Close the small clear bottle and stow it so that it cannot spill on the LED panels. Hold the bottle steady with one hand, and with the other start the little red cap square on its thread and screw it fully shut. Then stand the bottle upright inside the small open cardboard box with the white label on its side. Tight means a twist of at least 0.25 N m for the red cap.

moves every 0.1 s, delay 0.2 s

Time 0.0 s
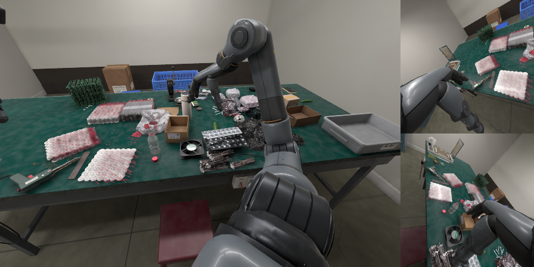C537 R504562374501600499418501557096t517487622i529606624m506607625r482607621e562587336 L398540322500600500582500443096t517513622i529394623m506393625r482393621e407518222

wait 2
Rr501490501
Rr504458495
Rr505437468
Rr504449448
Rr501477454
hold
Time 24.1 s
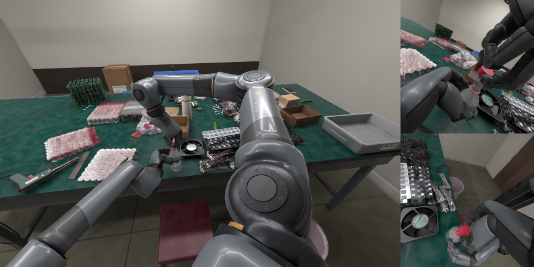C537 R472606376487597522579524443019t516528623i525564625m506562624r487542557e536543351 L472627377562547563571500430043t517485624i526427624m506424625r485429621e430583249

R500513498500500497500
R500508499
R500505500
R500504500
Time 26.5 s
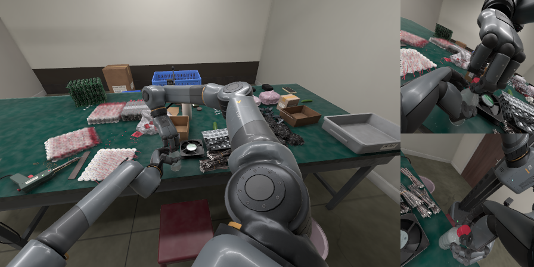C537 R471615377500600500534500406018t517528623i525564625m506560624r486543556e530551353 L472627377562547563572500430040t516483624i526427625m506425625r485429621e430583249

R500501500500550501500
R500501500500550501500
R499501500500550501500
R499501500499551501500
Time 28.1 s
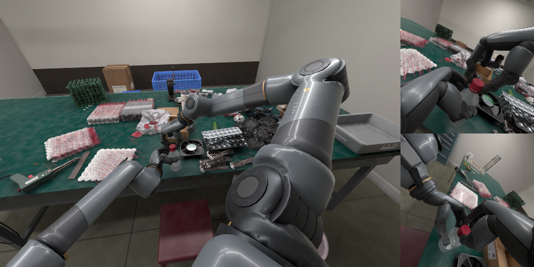C537 R472615378499600500401499515017t516528623i525564625m506560624r486543556e565533336 L471627377562547563572500430040t516482624i526427625m506425625r485430621e430583249

Rt500499500i500502500m500502500
Rt500500499i500503500m500503500
Rt500499500i500503500m500503500
Rt501494500i501507500m500510500r500499504
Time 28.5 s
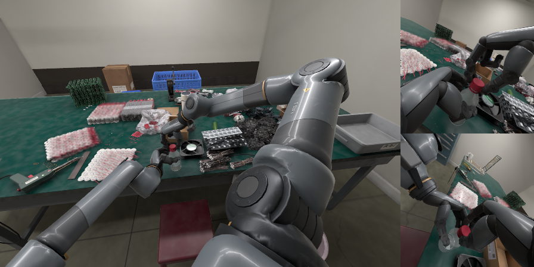C537 R471615378499600500401499515023t516525624i525566625m506562624r486543556e565533336 L472627377562547563572500430040t516482623i526427625m506425625r485430621e430583249

Rt501491500i501508500m500512500r500497506
Rr500498507
Rt500498500r500499506
Rt500501500r500500504
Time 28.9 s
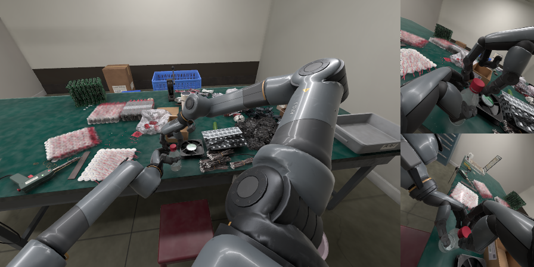C537 R471615378499600500401500515039t517518624i526574625m506573624r487541561e565533336 L472627377562547563571500430040t516482623i526427625m506425625r485430621e430583249

Rt500502500r500500503
R500500500500494500500
R500500500500483499500t500501500
R500500500500470499500
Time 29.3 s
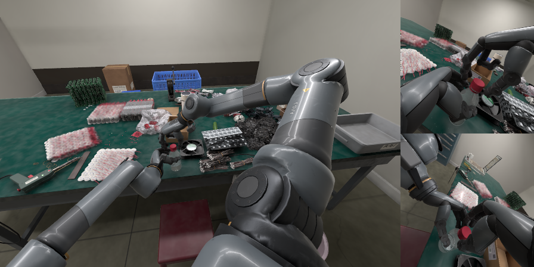C537 R471615378499600500401499514041t517518624i526575625m506575624r487540566e565533337 L472627377562547563571500430040t517482623i526427625m506425625r485430621e430583249

R500500500500459500500
R499501500500453500500e476521520
R499501500501451500500
R499500500501449500500
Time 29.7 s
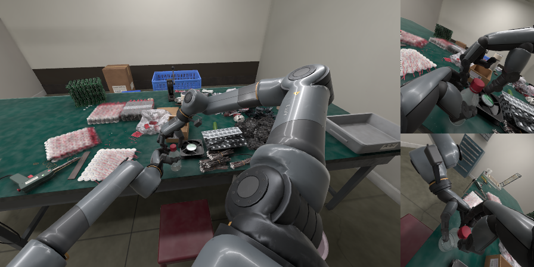C537 R471615378500600500406500466041t517518624i526575625m506575624r487540567e558540343 L472627377562547563572500430040t517483623i526427625m506425625r485430621e430583249

R501501500500450499500
R501500500500451499500e458515515
R500501499501450499500
R500500500502449499500
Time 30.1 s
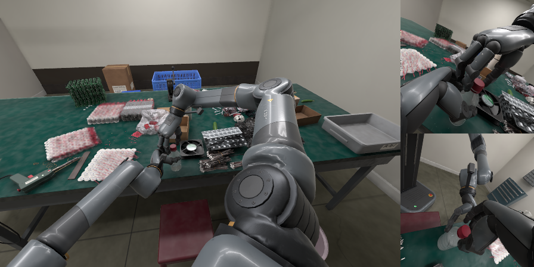C537 R471616378499600499454499411041t517518624i526575625m506575624r487540567e543549350 L472627377562547563572500430040t517483623i526427625m506425625r485430621e430583249

R500501500501449498500
R500500500501450498500
R500500500501450499500
R501500500501455499500
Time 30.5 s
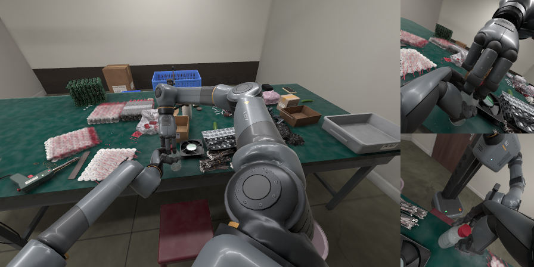C537 R471616378499600499528500404041t517518624i526575625m506575624r487540567e528551353 L472627377562547563572500430040t517483623i526427625m506425625r485430621e430583249

R501501500501464499500
R500501501501477500500
R500500500501490500500
R500500500
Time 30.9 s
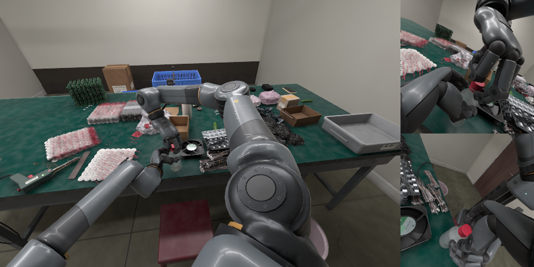C537 R472616378500600499577500436041t517518624i526575625m506575624r487540567e523549353 L472627377562547563571500430040t517483623i526427625m506425625r485430621e430583249

hold
hold
Rt500505500i499493499m500495500
hold
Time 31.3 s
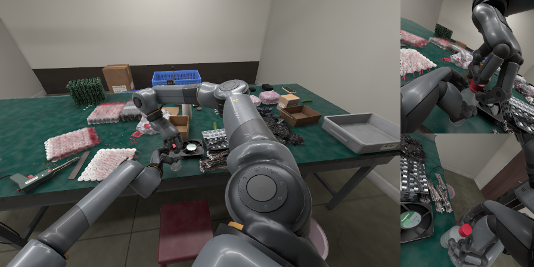C537 R471616378500600500580500440041t517518624i526575625m506575624r487540567e523549353 L472627377562547563571500430040t517483623i526427625m506425625r485430621e430583249

Rt500505500i499494500m500495500
Rt500504500i500496500m500495500
Rt500504500i500496500m500495500
Rt500504500i500499500m500495500
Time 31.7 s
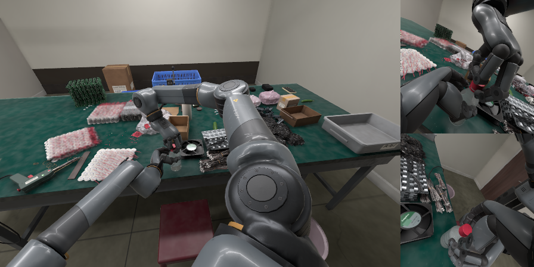C537 R472616378500600500580500440030t517523624i525569625m506570624r487540567e523549353 L472627377562547563572500430040t517482623i526427625m506425625r485430621e430583249

Rt500504500m500495500
Rt500504500i500501500m500495500
Rt500501500i500498500m500499500
R500500500t501514496i499491498m500494497r500500499
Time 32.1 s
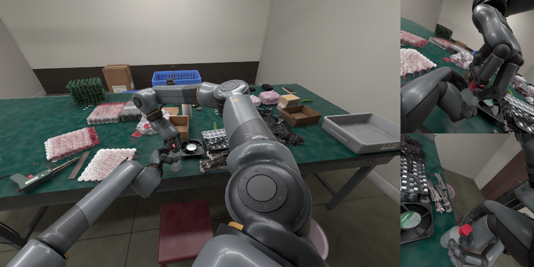C537 R472616378500600500580500440023t517527624i525568625m506565625r487540567e523549353 L472627377562547563572500430040t517482623i526427625m506425625r485430621e430583249

Rt503527490i499484495m500487494r500500497
Rt503529488i499484494m500486493
R500500500500505500500t503525491i499486496m500488495r500500497
R500499500500515500500i499486496r500500497
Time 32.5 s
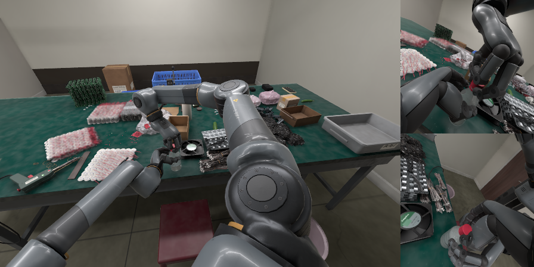C537 R472616378500600500580500440018t517530623i525566625m506563624r487540565e523549353 L472627377562547563571500430040t517482623i526427625m506425625r485430621e430583249

R500499500500527500500r500500497
R501500500500537500500r500500497
R501500500500542501500t504526489i499485495m500488494r500500497
R501500500499544501500t504530487i499483494m500486493
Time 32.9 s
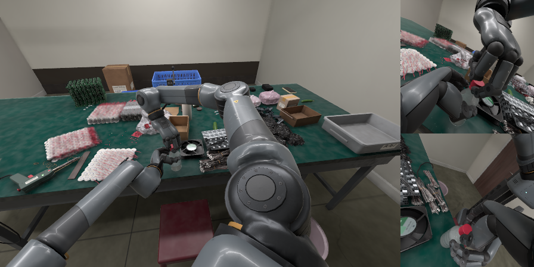C537 R472616378500600500560500420018t516530623i525566625m506563624r487540561e525551353 L472627377562547563571500430040t517483623i526427625m506425625r485430621e430583249

R501500499499545501500t505533485i498481493m500484492r500501498e526497498
R500499499500545500500t505535484i498480493r500501498
R500499499500545500500m500484492
R500499499500544501500r500501499
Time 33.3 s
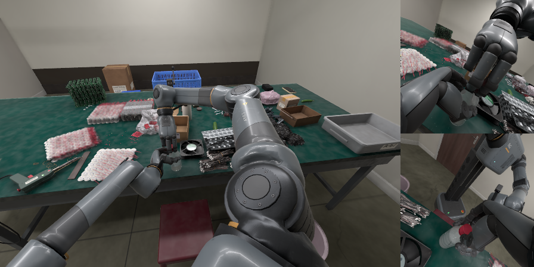C537 R472616378501600500497500400018t516530623i525566624m506563624r487541558e536551352 L472627377562547563571500430040t517483623i526428625m506425625r485430621e430583249

R500499499500545502500
R500499499500545502500
R500499498499542501500
R499499498499537501500
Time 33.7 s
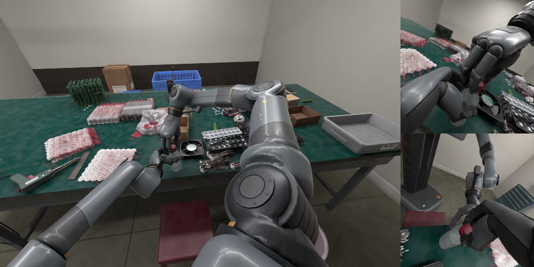C537 R472617378501600500436501423017t516531623i525566624m506563624r487542557e551545347 L472627377562547563571500430040t517483623i526427625m506425625r485430621e430583249

R499499499500532501500
R499499499500528501500
R499499499500524501500t507532486i499482494m500485493r500501500
R499499499500520501500t507526490i499485495m500488495r500501499
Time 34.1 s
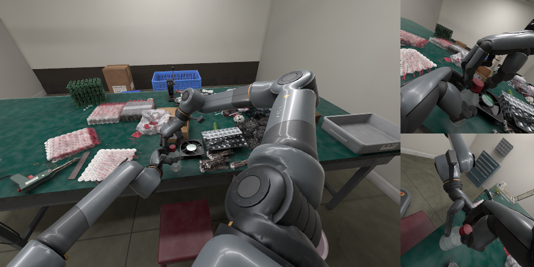C537 R472617378501600500406501467017t515531623i525566624m506563624r487542557e560538341 L472627377562547563571500430040t517483623i526427625m506425625r485430621e430583249

R499499499500517501500t509530487i499484494m500485493
R499499499500514501500t511533485i499482493m500484492
R499499500501511500500t512535484m500483492
R499499500501509500500
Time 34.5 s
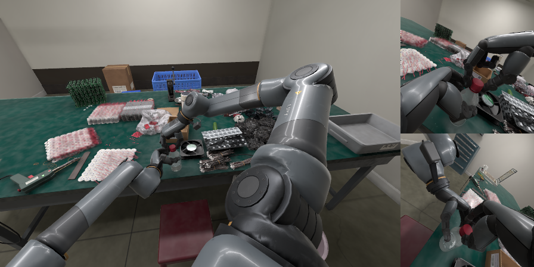C537 R472617377500600499400500495018t512530622i525564624m506563624r486543556e564535338 L472627377562547563571500430040t517482623i526427625m506425625r485430621e430583249

R499499500500507501500t514535484
Rr500500501 Lt504468491i499519495m500514496r499505498
R499499500500501500500
Rt515535484
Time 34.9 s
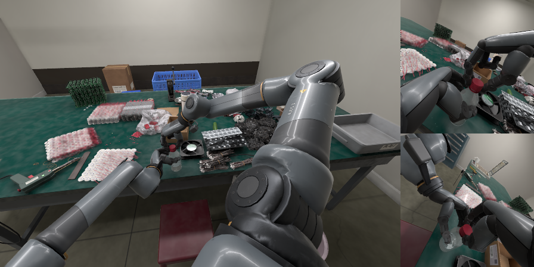C537 R472617377500600500400500507017t511530622i525564624m506563624r486543556e565534337 L472627377562547563571500429040t517482623i526427625m506425625r485430621e430583249

Li499519495r499504499
R500499499500503500500
R500499499500507500500t515536483i498482493
R499499499500508500500
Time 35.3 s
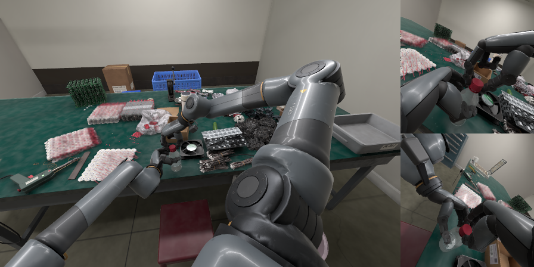C537 R472617378500600500400500507017t512530622i525565624m506562624r486543557e565534337 L472627376562547563571500429040t517482623i526427625m506425625r485430620e430583249

hold
hold
Rt515536482
hold
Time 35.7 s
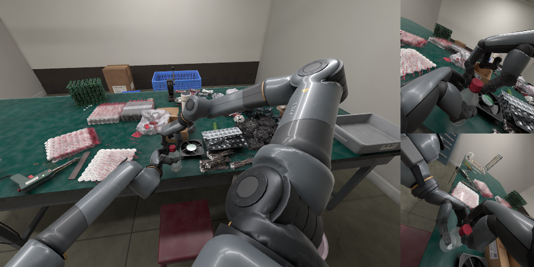C537 R472617377500600499401500515017t513530623i525564624m506562624r486543557e565533337 L472627376562547562571500429040t516482623i526427625m506425625r485430620e430583249

Lt502483497i500509498m500507498r500502500
Lt501500500i500501500m500501500r500501500
Lt500501500i500499500m500499500r500499500
Lt501501500i500498500m500499500r500499500
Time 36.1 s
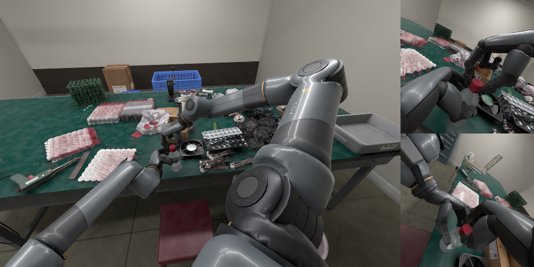C537 R472617377500600499401500515017t515530623i525565624m506562624r486543557e565533337 L472627376562547562571500429041t516483623i526427625m506424626r485429621e430583249

Rt506534485i498477492m500486493 Li500497500m500498500r500499500
Rt502532486i498475491m500491496 Lt500501500i500497500m500497500r500498499
Rt498524490i498476492m500498499r500500499 Lt500506500i501492500m500493499r499492500
Rt496520493i498478493m500501501 Lt500512500i501488500m500489499r499485500
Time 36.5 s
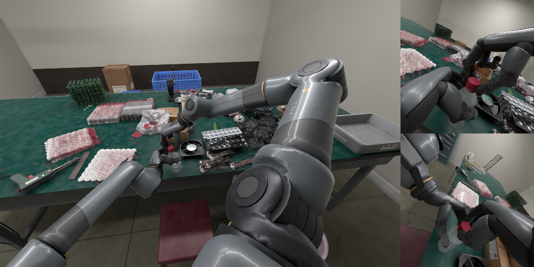C537 R472616377500600499401500515012t527534622i526570625m506554621r486543557e565533336 L472627377562547563571500430047t517486623i526425625m506422626r485426621e430583249

Lt500508500m500492499
Rt497521492m500499499 Lr499493500
Lt500499500
Rt499526490i498476492m500494498
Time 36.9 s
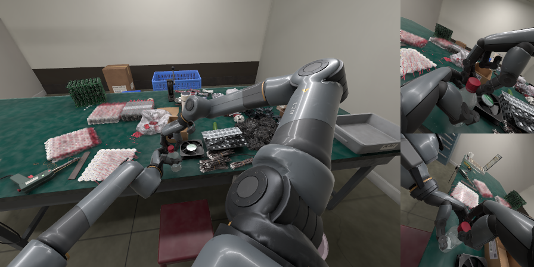C537 R472616377500600500401500516015t523532623i526569625m506557622r486543556e565533336 L472627377562547563571500430067t516496623i527413625m506412625r484412621e430583249

L496496496
Rt500527489i498475492m500493498r500500501 L489491489e480496491
R500494501500501500500t500528489 L483487482e472495486
R500485502500503500500t500529488 L480485479e470494481
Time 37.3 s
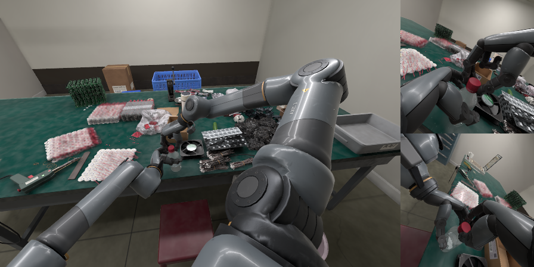C537 R472616377500600499401500515015t521532623i525569625m506557622r486543556e565533336 L471626375562547563572500430066t517495623i527412625m506412625r484412621e426583247

R500473504501504500500t500530487i498475491m500493497 L480484479e472493481
R500463506500505500500t500531487i498474491 L482486481e476493483
R499457511500506500500t501534484i498473490m500491496 L486488485e482494486
R499456519500508500500t501535483i498472489m500490495 L488490488e485492488
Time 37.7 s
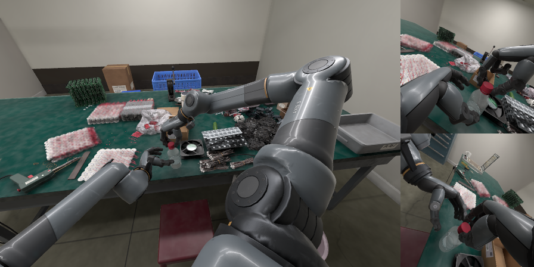C537 R472608379500600500402500520014t520532623i525568625m506557623r486543557e567530334 L463620367561547563572500430066t517494623i527412625m506412625r484412621e415580239

R499462529500510500500 L492494492
R498472538500511500500
R497483544500511500500 L500500500
R496492548500510500500
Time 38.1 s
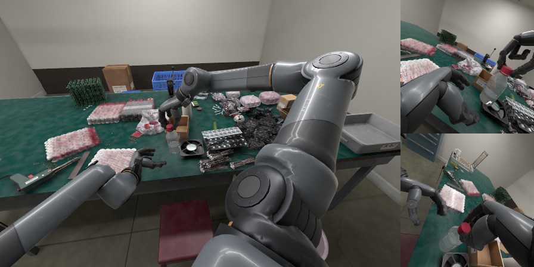C537 R471591389500600500405500532014t518532623i525568625m506557623r486543557e565530335 L458616363562547563572500430066t517494623i527412625m506412625r484412621e410578236

R496498550500510500500
R496500550500511500500e473516520
R496500549501511500500e471514518
R495499547501509500500
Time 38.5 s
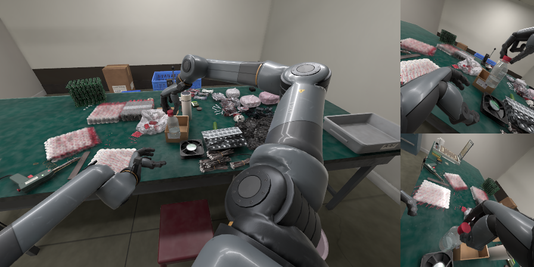C537 R469588409500600499412500547014t518532623i525568625m506557623r486543557e556538344 L458616362562547563572500430066t517494623i527412625m506412625r484412621e410578235

R497503543501509500500
R497503538501508500500
R498505532501506500500m500491496
R498508525501505500500
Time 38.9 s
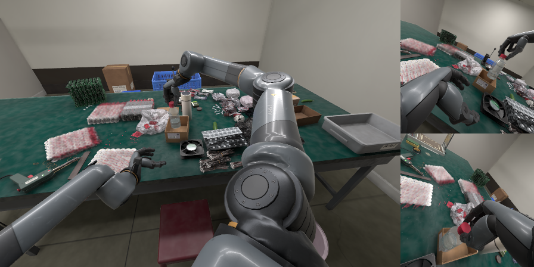C537 R468588429500600499419500559014t518532623i525568625m506557623r486543557e542545350 L458616362562547563572500430066t517494623i527412625m506412625r484412621e410578235

R499507516
R499503507
hold
hold
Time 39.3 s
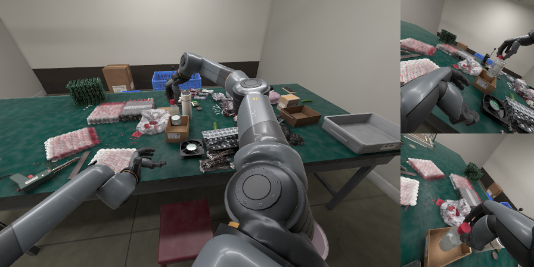C537 R467591438500600499423500564014t517532623i525568625m506557623r486543557e534548352 L458616362562547563572500430066t517494623i527412625m506412625r484412621e411578235

hold
hold
R500511501
R500523501
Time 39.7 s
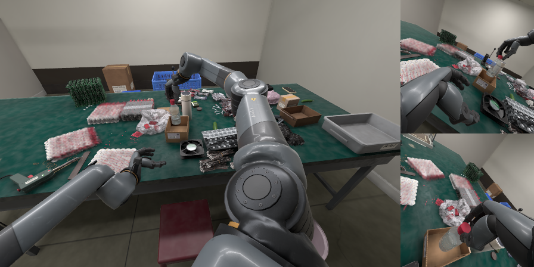C537 R467591439500600500423500563014t517532623i525568625m506557623r486543557e534548352 L458616363562547563571500430066t517494623i527412625m506412625r484412621e410578236

R500530500
R500532500
R500532499
R500530499t502534484i498471489
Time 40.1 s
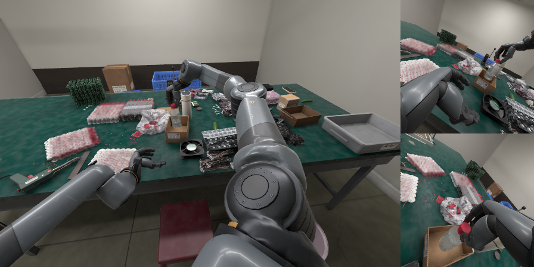C537 R467601439500600500423500563014t517532623i525568625m506557623r486543557e534553352 L458616362562547563571500430066t517494623i527412625m506412625r484412621e410578235

R500524500
R500517500500501500500
R500511499
R500507499
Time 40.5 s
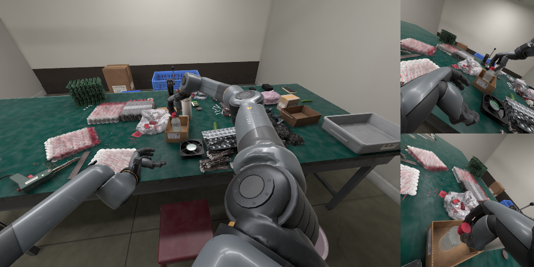C537 R467613439500600499423500563014t515532623i525568625m506558623r486543557e534557352 L458616362562547563571500430066t517494623i527412625m506412625r484412621e410578235

R500503500
hold
Rt507534484m500490496
hold
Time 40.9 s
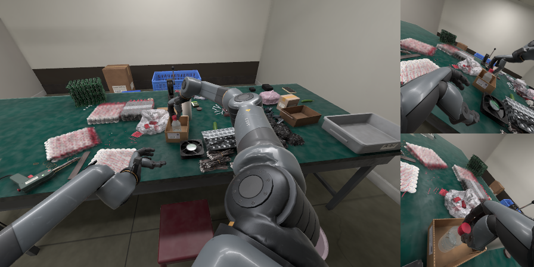C537 R467615439500600500423500564014t514533622i525567625m506558623r486543557e533558353 L458616363562547563571500430066t517494623i527412625m506412625r484412621e410578236

Rt505526489i498478492m500493497
R499502499t501509497i499492498m500498499
Rt499500500i500501500m500501500
R500502500t499499500m500502500
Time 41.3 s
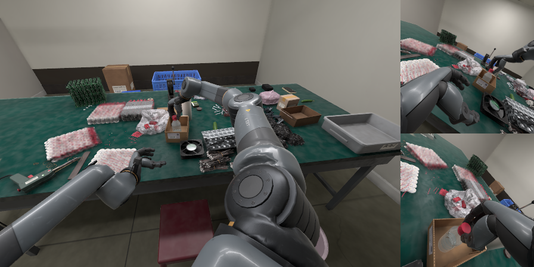C537 R467615439500600500423500564014t515532623i525568625m506558623r486543557e534558352 L458616363562547563571500430066t517494623i527412625m506412625r484412621e410578236

Rt499499500i500502500m500502500
Rt499499500i500502500m500503501
Rt500495500i500505500m500508501r500499501
Rt501488500i501508499m500514501r500499505
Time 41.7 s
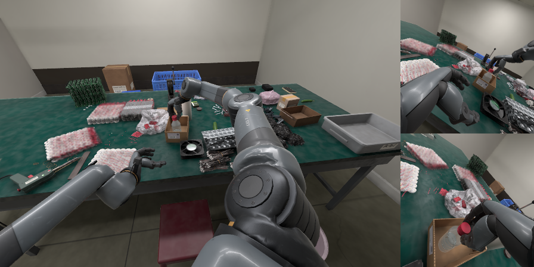C537 R467616439500600500423500564019t515530623i526570625m506560623r486543557e533558352 L458616363562547563571500430066t517494623i527412625m506412625r484412621e410578236

Rt502488500i501508499m500514500r500499505
Ri500504499r500499505
Ri500499500m500504500r500499505
Ri500498500r500499504
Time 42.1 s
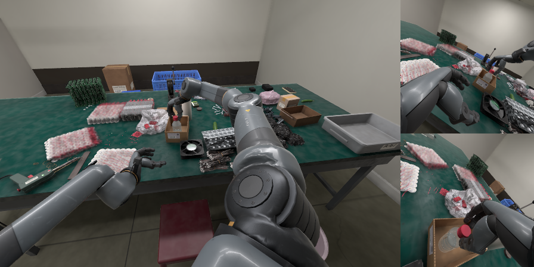C537 R467616439500600500423500564041t516519623i526578625m506574624r487542561e533558352 L458616363562547563571500430066t517494623i527412625m506412625r484412621e410578235

R500498500r500499503
R500488499m500501500
R501478498t501500501
R504470490
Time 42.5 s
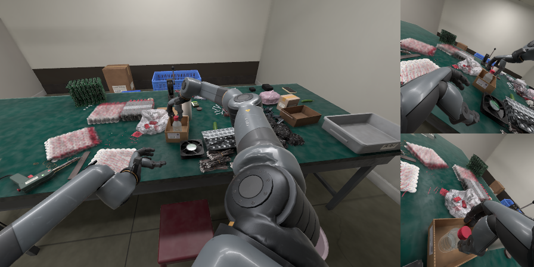C537 R467615439500600499423500564044t516517623i526577625m506576624r487540566e534557352 L458616363562547563571500430066t517494623i527412625m506412625r484412621e410578235

R508468481
R511473471
R513481465
R513487465
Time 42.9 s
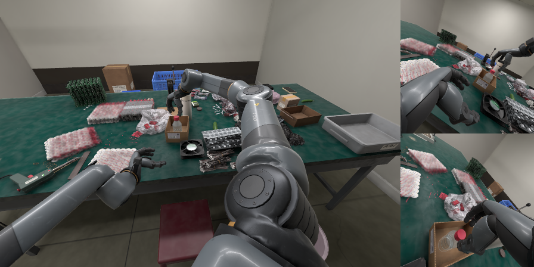C537 R469603433500600500423500564044t517517624i526577625m506577624r487540566e545548350 L458616363562547563571500430066t517494623i527412625m506412625r484412621e411578235

R511490468
R508493475500499500500
R507495481
R504497489
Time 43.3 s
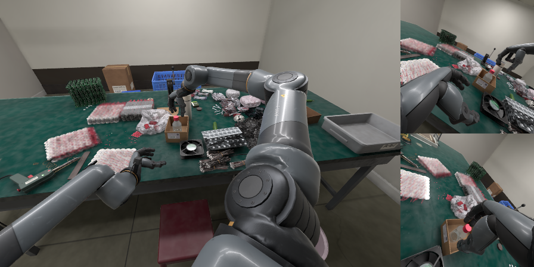C537 R474598419500600500423500564044t517517624i526577625m506577624r487540566e557539343 L458616363562547563571500430066t517494623i527412625m506412625r484412621e410578236

hold
hold
hold
hold
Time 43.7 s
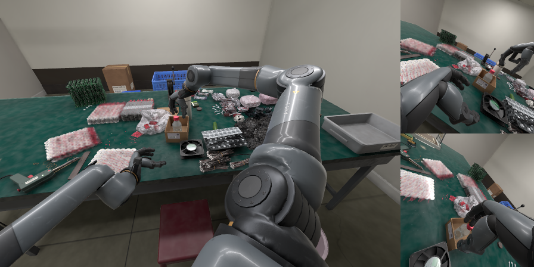C537 R476597415500600500423500564044t517517624i526577625m506577624r487540566e559537342 L458616363562547563571500430066t517494623i527412625m506412625r484412621e410578236

hold
hold
hold
hold
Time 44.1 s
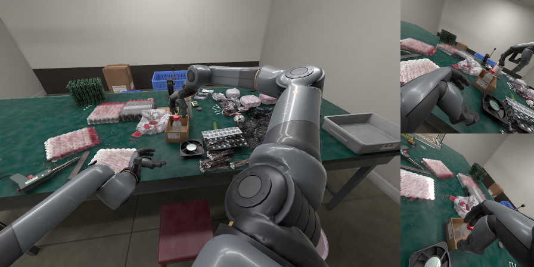C537 R476597415500600500423500564044t517517624i526577625m506577624r487540566e559537342 L458616363562547563572500430066t517494623i527412625m506412625r484412621e410578235

hold
hold
hold
hold
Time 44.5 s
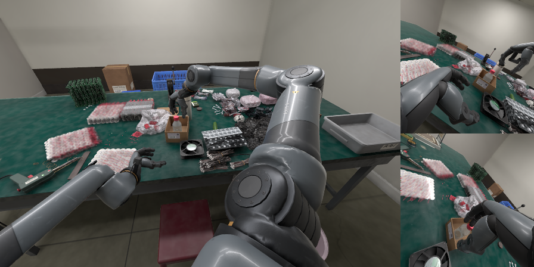C537 R476597415500600500423500564044t517517624i526577625m506577624r487540566e559537342 L458616363562547563572500430066t517494623i527412625m506412625r484412621e410578235

done
